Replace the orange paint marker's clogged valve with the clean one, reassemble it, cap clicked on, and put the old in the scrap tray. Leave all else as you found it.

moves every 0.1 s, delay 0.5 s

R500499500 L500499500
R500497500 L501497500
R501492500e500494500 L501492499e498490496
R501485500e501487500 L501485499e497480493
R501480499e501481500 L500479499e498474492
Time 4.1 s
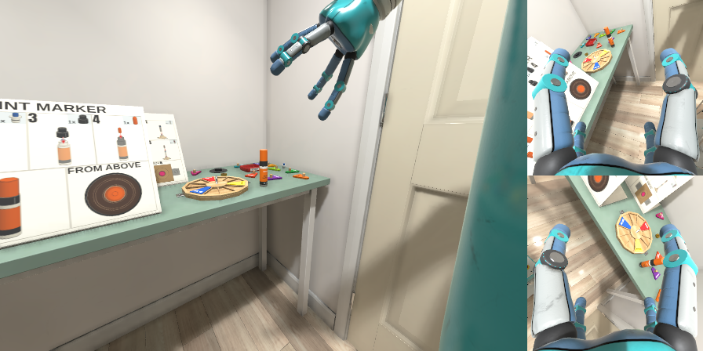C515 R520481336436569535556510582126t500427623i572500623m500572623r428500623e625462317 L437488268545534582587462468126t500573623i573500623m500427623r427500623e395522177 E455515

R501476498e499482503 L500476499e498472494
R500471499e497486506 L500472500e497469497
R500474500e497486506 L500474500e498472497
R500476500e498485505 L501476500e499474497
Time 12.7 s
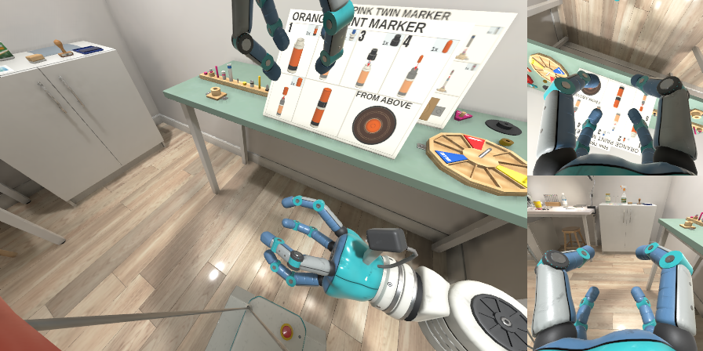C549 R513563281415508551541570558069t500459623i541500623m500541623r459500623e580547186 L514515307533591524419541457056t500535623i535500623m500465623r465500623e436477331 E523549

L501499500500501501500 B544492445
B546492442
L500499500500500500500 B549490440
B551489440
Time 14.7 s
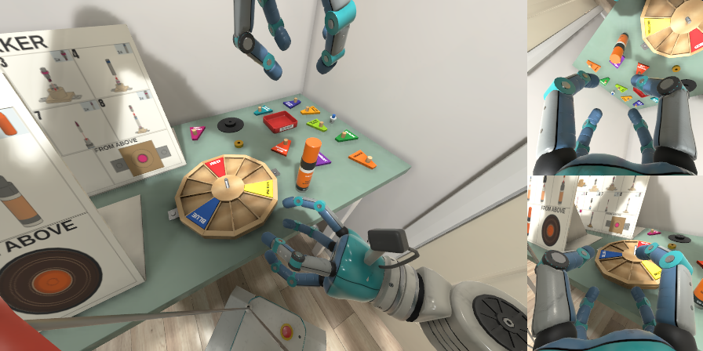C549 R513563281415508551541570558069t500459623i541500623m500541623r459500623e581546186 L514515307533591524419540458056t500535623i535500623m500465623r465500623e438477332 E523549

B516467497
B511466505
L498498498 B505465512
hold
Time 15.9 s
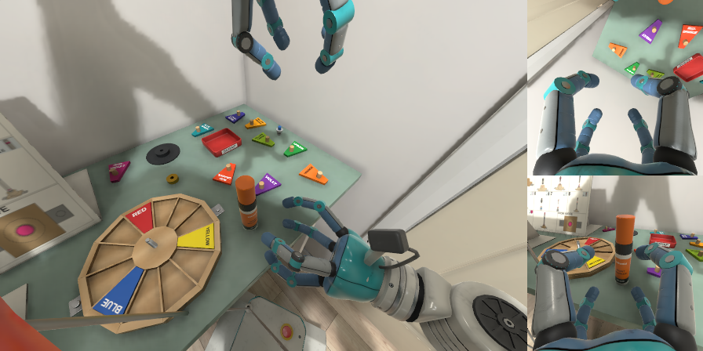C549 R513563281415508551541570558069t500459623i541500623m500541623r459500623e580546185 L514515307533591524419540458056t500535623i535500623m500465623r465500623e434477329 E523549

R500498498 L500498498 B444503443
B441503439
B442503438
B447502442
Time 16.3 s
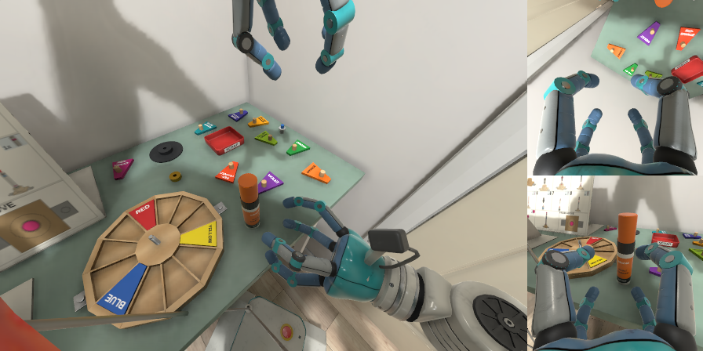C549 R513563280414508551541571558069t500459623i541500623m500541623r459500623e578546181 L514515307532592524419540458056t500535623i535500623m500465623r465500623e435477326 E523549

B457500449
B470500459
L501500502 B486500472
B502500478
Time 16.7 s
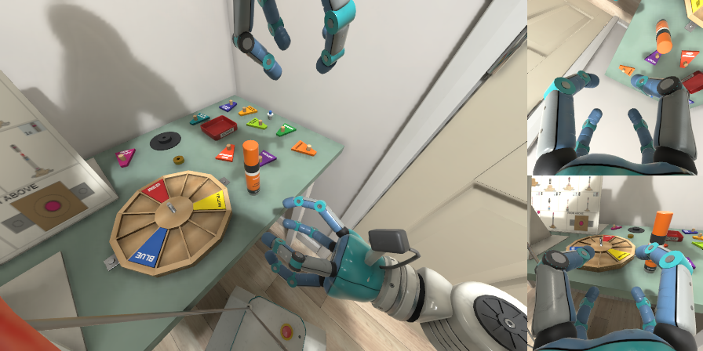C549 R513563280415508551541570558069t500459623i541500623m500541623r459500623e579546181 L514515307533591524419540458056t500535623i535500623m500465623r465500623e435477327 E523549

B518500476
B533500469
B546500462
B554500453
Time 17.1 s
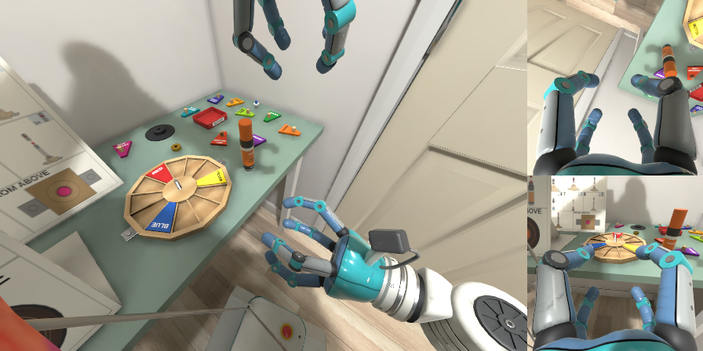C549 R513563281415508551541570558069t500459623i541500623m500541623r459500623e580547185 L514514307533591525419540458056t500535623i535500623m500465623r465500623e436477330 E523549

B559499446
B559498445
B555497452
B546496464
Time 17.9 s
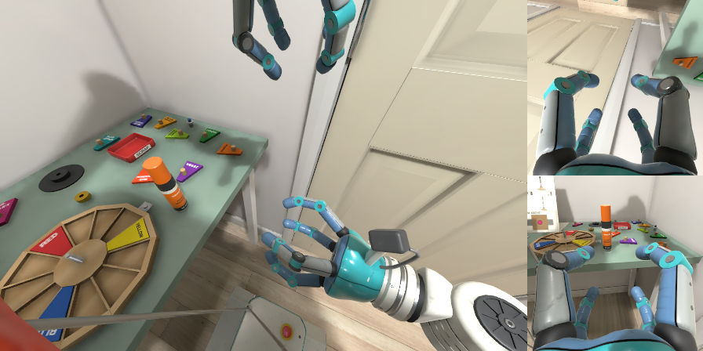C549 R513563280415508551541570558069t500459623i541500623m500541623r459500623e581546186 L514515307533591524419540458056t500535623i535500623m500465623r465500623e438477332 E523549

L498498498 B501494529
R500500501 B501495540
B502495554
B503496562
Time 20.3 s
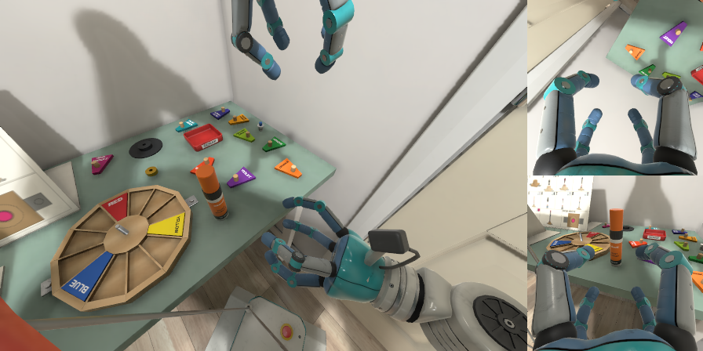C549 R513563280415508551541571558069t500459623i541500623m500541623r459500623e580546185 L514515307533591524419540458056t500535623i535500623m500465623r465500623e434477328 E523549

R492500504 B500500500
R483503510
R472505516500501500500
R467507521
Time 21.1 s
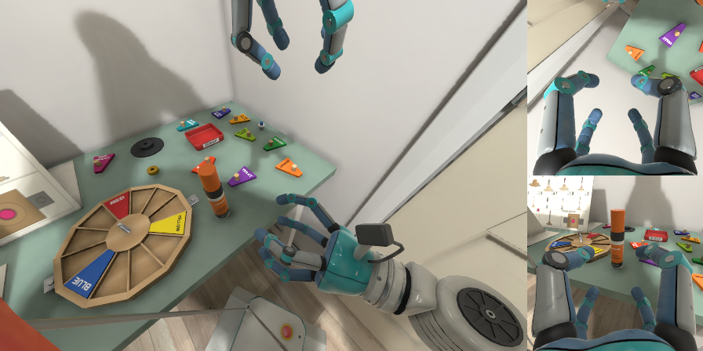C549 R508564284415508552541570558069t500459623i541500623m500541623r459500623e576548191 L514514307533591524419540458056t500535623i535500623m500465623r465500623e435477329 E523549

R500499500
hold
L500499499
hold
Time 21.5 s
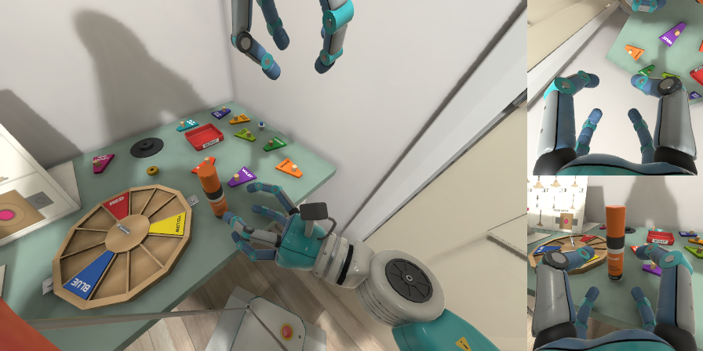C549 R497567291415508553542571557069t500459623i541500623m500541623r459500623e569548197 L514515307533591524419540458056t500535623i535500623m500465623r465500623e434477329 E523549

hold
R500498499
hold
hold
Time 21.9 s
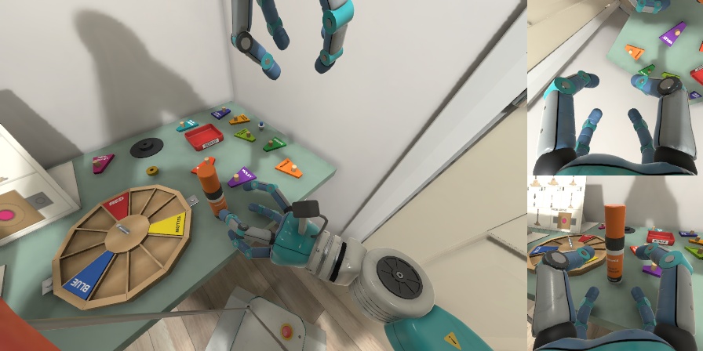C549 R497567291416508553542570557069t500459623i541500623m500541623r459500623e569548197 L514515307533591524419540458056t500535623i535500623m500465623r465500623e434477329 E523549

hold
R494502503
R488505507
R485506509500499500500
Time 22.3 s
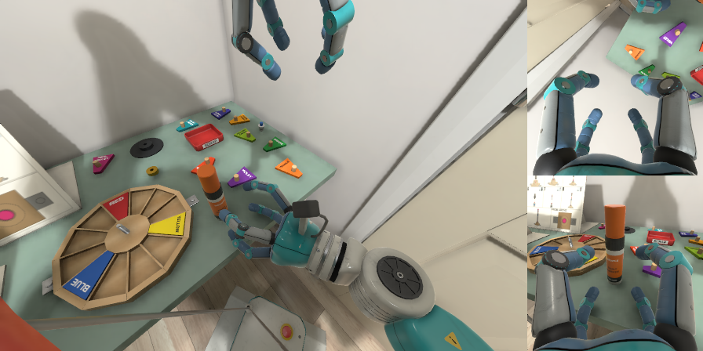C549 R497567291416508553543570557069t500459623i541500623m500541623r459500623e570548197 L514515307533591524419540458056t500535623i535500623m500465623r465500623e435477329 E523549

R485505509
R486503508
R487502508
R487501507
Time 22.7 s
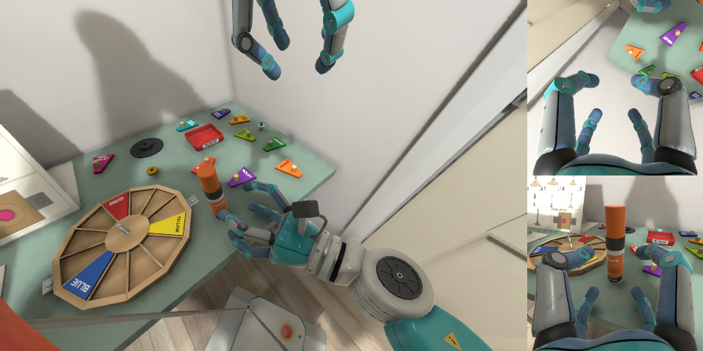C549 R496568292416508553542571557069t500459623i541500623m500541623r459500623e567548199 L514515307533591524419540458056t500535623i535500623m500465623r465500623e434477329 E523549

R489501506
R493500503
hold
hold
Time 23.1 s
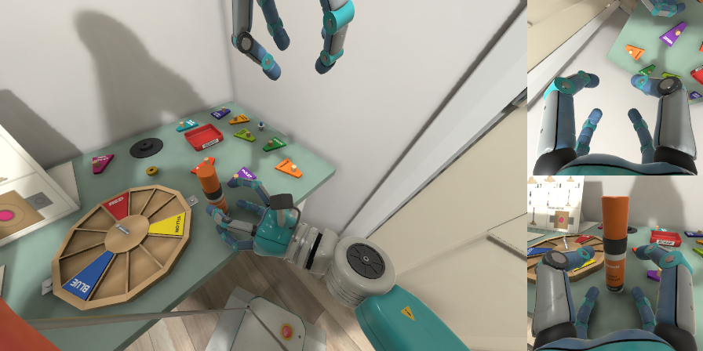C549 R489570295415508552542571557069t500459623i541500623m500541623r459500623e562547204 L514515307533591524419540458056t500535623i535500623m500465623r465500623e434477329 E523549

Rt500504500i496500500m500496500r504500500
Rt500512500i488500500m500488500r512500500
Rt500512500
Rt500512500i488500500m500488500r512500500
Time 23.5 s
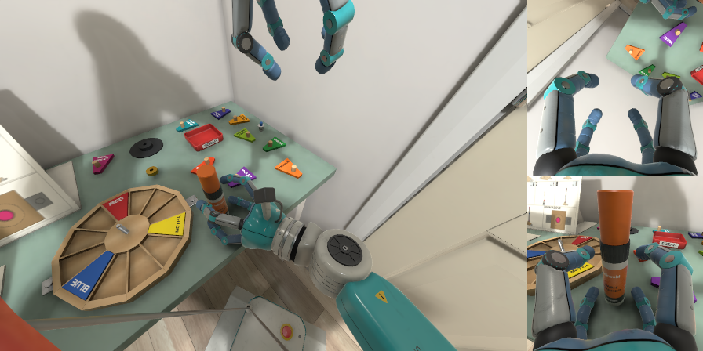C549 R486571298415508552542571557069t500459623i541500623m500541623r459500623e560547206 L514515307533591524419540458056t500535623i535500623m500465623r465500623e435477329 E523549

Rt500501500i497500500m500497500r502500500
Rt500508498i488500497m500488497r512500497
Rt500519492i474500488m500473488r527500488
Rt500529484i462500476m500462476r539500476
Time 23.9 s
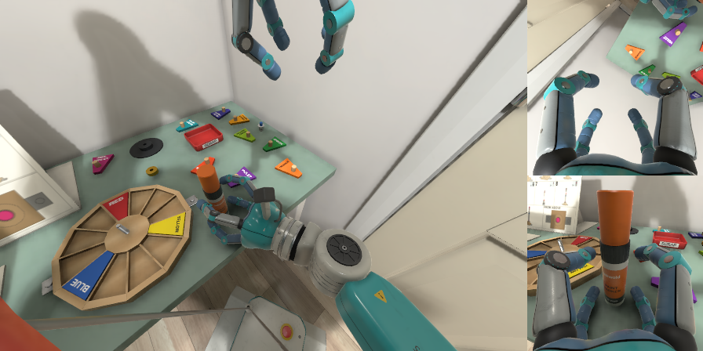C549 R486571298415508552542571557057t500465623i536500623m500536623r464500623e560547206 L514515307533591524419540458056t500535623i535500623m500465623r465500623e434477329 E523549

R500497500i463500476m500463476r537500476
R501492500501501500500t500525486i466500479m500466479r535500478 L500501501499501502500
R503485501501503500500t500523487i467500480r534500479 L500503503499502504500
R514482507500509499500t500523488i467500481m500467480r533500480 L500506504498504506500
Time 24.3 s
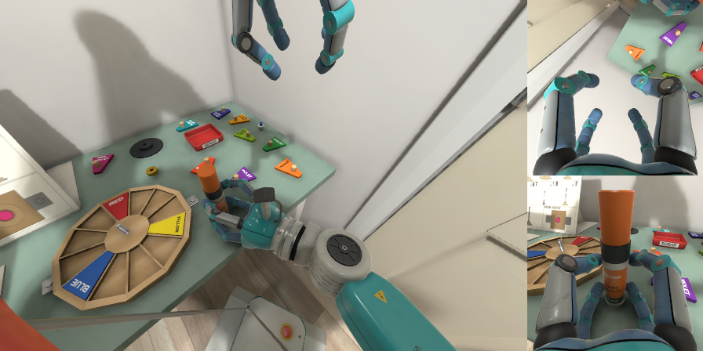C549 R486571298415508552542571557040t500473623i527500622m500527622r472500622e560547206 L514515307533591524419540458056t500535623i535500623m500465623r465500623e434477329 E523549

R527482513499515499500i468500481e509502487 L500509505496506508500
R538484519499519500500e505502485 L501513507495508511500
R544487522499522500500m500468481r533500481e499502485 L501516508494509512500
R543489522500521499500t500522488e491501487 L500518506493510513500
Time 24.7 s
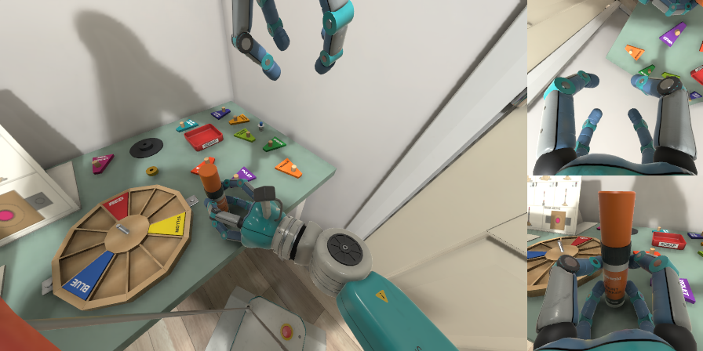C549 R486569298416508553543570557036t500476622i525500622m500525622r475500622e561547205 L514515307531592523418538458056t500535623i535500623m500465623r465500623e435477329 E523549

R537491520500519499500 L500518504493510512500
R527494514500514499500 L500516503494508511500
R517497508500509500500 L501512502495506508500
R509498504500505500500 L501508501496504506500
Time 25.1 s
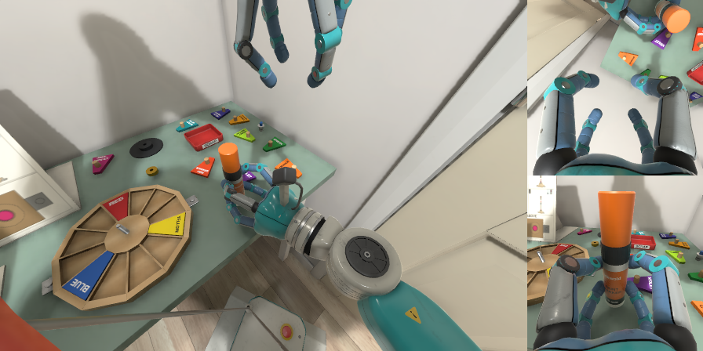C549 R499562305430510571555571545036t500476622i525500622m500525622r474500622e564548200 L514520310520597515410524465056t500535623i535500623m500465623r465500623e437477329 E523549

L500505499498503504500
L499502499
hold
hold
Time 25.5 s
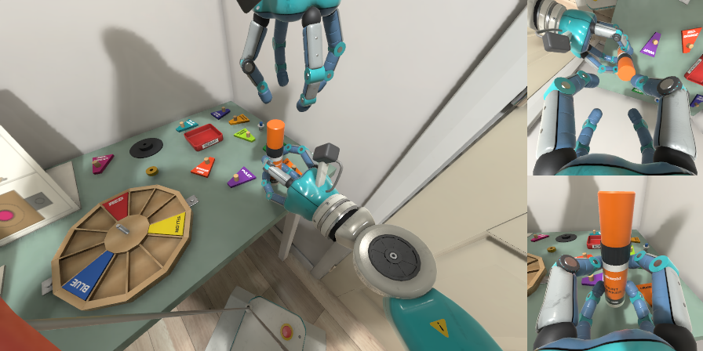C549 R514560312449511585565570529036t500476622i525500622m500525622r475500622e558548197 L514528312505600503403505476056t500535623i535500623m500465623r465500623e442479328 E523549

hold
hold
R499498500
L500499500499500500500
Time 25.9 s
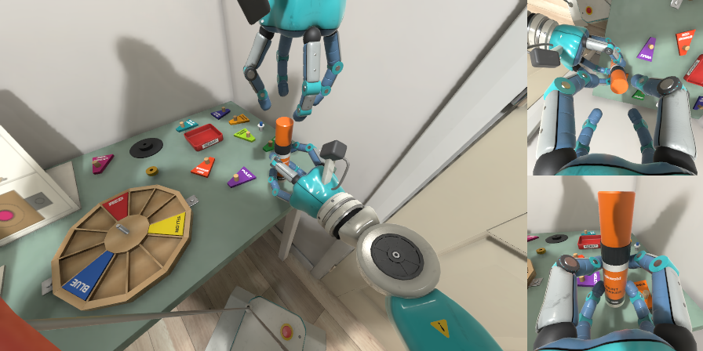C549 R516560313452511587566570527036t500476622i525500622m500525622r475500622e557548196 L514530312500600500402500479056t500535623i535500623m500465623r465500623e444479328 E523549

hold
L500498499500500500500
L500498499
L499500500t500496500i496500500m500504500r504500500
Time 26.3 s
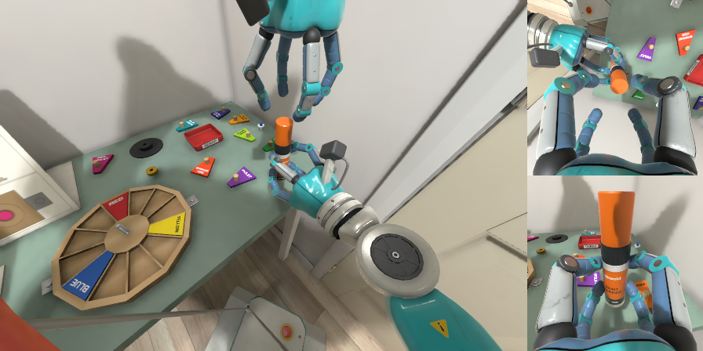C549 R516560313452511587566570527036t500476622i525500622m500525622r475500622e556548196 L514530312500600501402500479056t500535623i535500623m500465623r465500623e444479328 E523549

L497508502500500499500
L495516504t500496500i496500500m500505500r505500500
L496520503i496500499m500504499r504500499
L498520501t500491497i486500496m500514496r514500496
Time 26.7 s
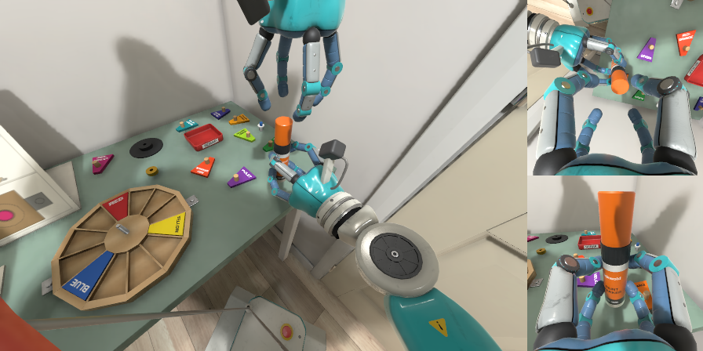C549 R515560313452511587566570527036t500476622i525500622m500525622r475500622e556548196 L514530312500600500402500479056t500535623i535500623m500465623r465500623e444479328 E523549

L500518500t500497499i496500499m500504499r504500499
L499516500t500492498i489500497m500511497r511500497
L500508499t500504502i506500502m500494502r494500502
L500502499
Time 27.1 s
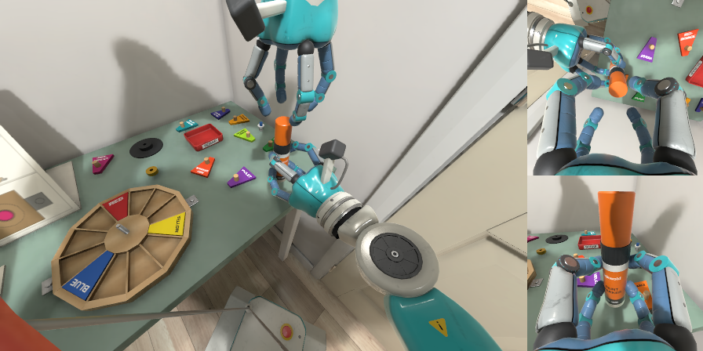C549 R515560313452511587566570527036t500476622i525500622m500525622r475500622e556548196 L513535313501600500402501479048t500531623i531500623m500469623r469500623e442482328 E523549

hold
hold
Lt500496500i497500501m500503501r503500501
Lt500488500i489500500m500511500r511500500
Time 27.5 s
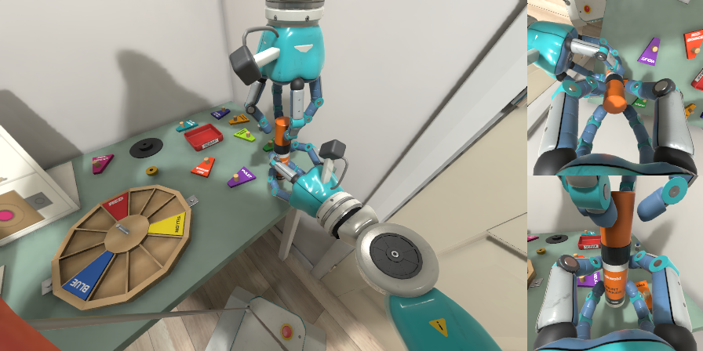C549 R516560313452511587566570527036t500476622i525500622m500525622r475500622e556548196 L512543313501600500402501479032t500524621i522500620m500478620r478500621e441486327 E523549

Ri468501481r533501480 Lt500488500i489500500m500511500r511500500
Lt500493500i493500500m500507500r507500500
Lt500493496i488500495m500512495r512500495
Ri468501481r533501480 Lt500483490i475500485m500525485r525500485
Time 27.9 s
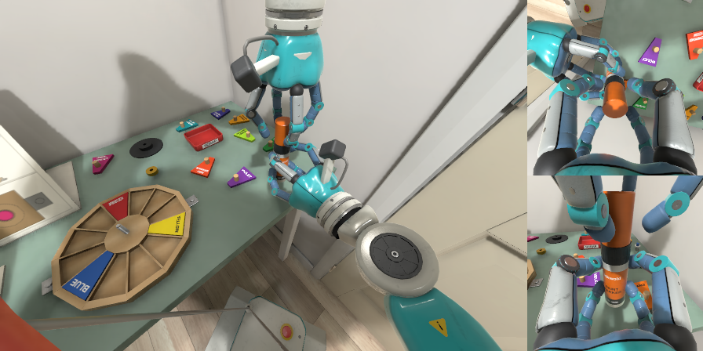C549 R515560313452511587566570527036t500476622i525500622m500525622r475500622e556548196 L512543313501600500402501479044t500529623i529500623m500471623r471500623e441486327 E523549

Ri468501481m501468480r533501480 L500497499t500474483i464500473m500536473r535500474
Ri468501481m501467480r533501480 L500491499t500475483i465500473m500535473r534500474
Ri468501481m501467480r533501480 L500483499i464500472m500536472
Ri468501481m501467480r533501480 L500477499
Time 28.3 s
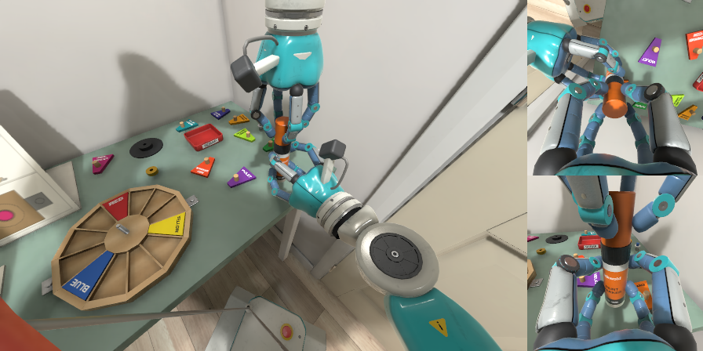C549 R516560313452511587566570527036t500476622i525500622m500525622r475500622e556548196 L512543313501600500402501479026t500519624i520500623m500480623r481500623e441486327 E523549

Ri468501481m501467480r533501480 L499476499t500479487i466500475m500534475r529500479
Ri468501481m501467480r533501480 L497479497t500485491i472500482m500528482r523500486
Ri468501481m501467480r533501480 L493483491
Ri468501481m501467480r533501480 L485498479m501528482
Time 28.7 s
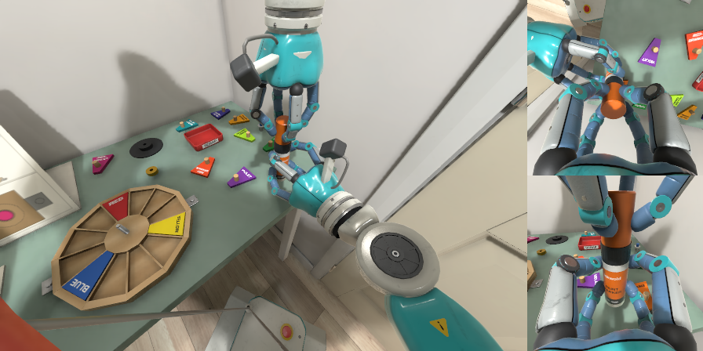C549 R515559313452510587566570528036t500476622i525500621m500525622r475500622e556548196 L512542313501600500402501479021t500516621i519500622m500481622r484500621e441484327 E523549

Ri468501481m501467480r533501480 L476515468m501528482
Ri468502481m501467480r533502480 L471528463
Ri468502481m501467480r533502480 L470534463
Ri468502481m501467480r533502480 L470541469e479532490
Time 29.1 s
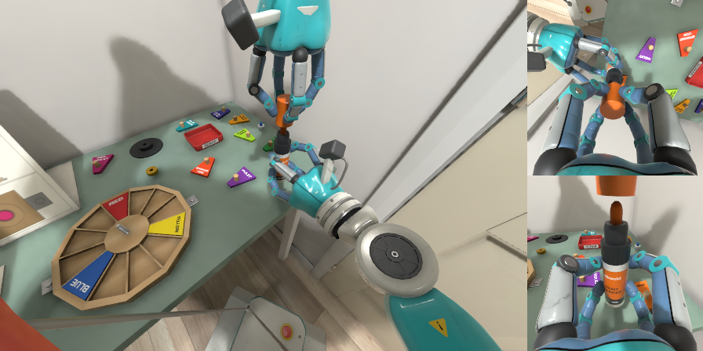C549 R515560313452511587566570527036t500476622i525500622m500525622r475500622e556548196 L512533312501600500402501479021t500516621i519500622m500481622r484500621e440480328 E523549

Rt500522489i468502481m501467480r533502480 L471546477
Ri468502481m501467480r533502480 L475550490
Ri468502481m501467480r533502480 L481552502i472499482m501528482r523499486
Ri468502481m501468480r533502480 L488546507i472499482m501528482r523499486
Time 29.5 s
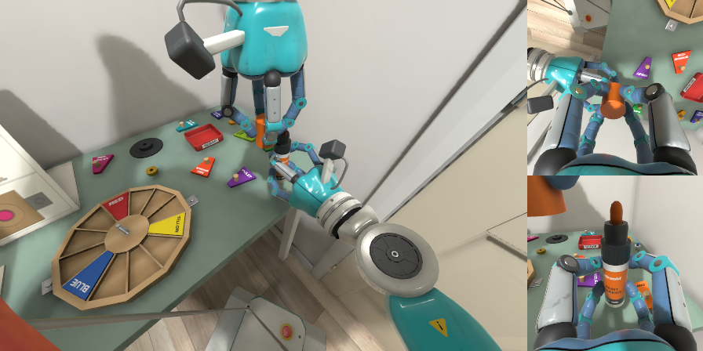C549 R516560313452511587566570527036t500476622i525500622m500525622r475500622e556548196 L502540299501600500402501479021t500516621i519500622m500481622r484500621e434487327 E523549

Ri468502481m501468480r533502480 L493536506t500482489i469499478m501531478r526499482
Ri468502482m501468481r532502481 L497524504t500479487i466499474m501534474r529499479
Ri468502482m501468481r532502481 L498515501i466499474m502534474r529499479
Ri468502482m501468481r532502481 L500506500500500501500i466499474m502534474r529499479
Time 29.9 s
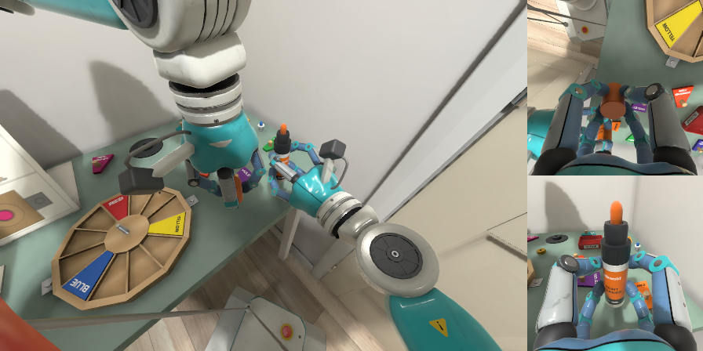C549 R516560313452511587566570527036t500475622i525500622m500525622r475500622e556548196 L490561292501600500402501479021t500516621i519500622m500481622r484500621e424499321 E523549

Ri468502482m501468481r532502481 L500501499t500480487i466499474m502534474r529499479
Ri468502482m501468481r532502481 Li466499474m502534474r529499479
Ri468502482m501468481r532502481 Li466499474m502534474r529499479
Ri468502482m501468481r532502481 L500499500i466499474m502534474r529499479
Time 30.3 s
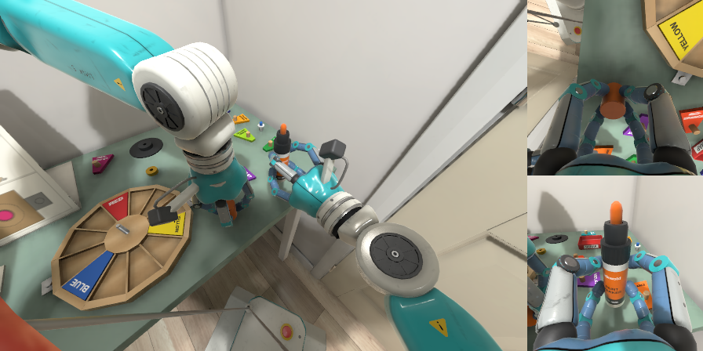C549 R516560313452511587566570527036t500475622i525500622m500525622r474500622e556548196 L488575294501600499402501479021t500516621i519500622m500482622r484500621e422504318 E523549

Ri468502482m501468481r532502481 L500501500i466499474m502534474r529499479
Ri468502482m501468481r532502481 L500503500i466499474m502534474r529499479
Ri468502482m501468481r532502481 L500503499i466499474m502534474r529499479
Ri468502482m501468481r532502481 L500502499i466499474m502534474r529498479
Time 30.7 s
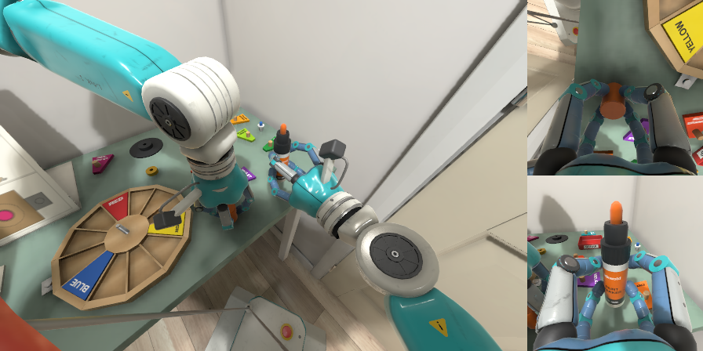C549 R515560313452511587566570527036t500475622i525500622m500525622r474500622e556548196 L488576294500600499402500479021t500516621i519500622m500482622r484500621e422504318 E523549

Ri468502482m501468481r532502481 L500502500t501480488i466499474m502534474r529498480
Ri469502482m501468481r532502481 L500503500t501480488i466498474m503534474r529498480
Ri469502482m501468481r532502481 L500499499t501478485i463499470m502537470r532498476
Ri468502482m501468481r532502481 Lt501478485i463499470m502537470r532498476
Ri468502482m501468481r532502481 Li463499470m502537470r532498476
